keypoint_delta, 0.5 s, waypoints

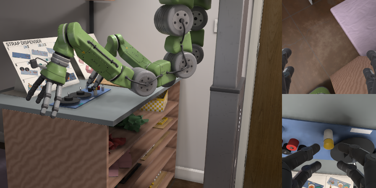R -240 385 1717, -47 88 7, -14 0 -99, 30, tips 18 -23 147, 18 23 146, -18 22 147, -18 -23 146. L -323 316 1073, -38 91 -17, -56 -8 82, 126, tips 18 74 147, 18 -74 147, -18 -74 147, -18 74 147. Base. Camera 449, 1 24 97, 100 -3 0

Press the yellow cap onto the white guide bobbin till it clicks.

R500486500498501490501501511t500506500i500496500m500495500r500505500 L500500500 B500500500
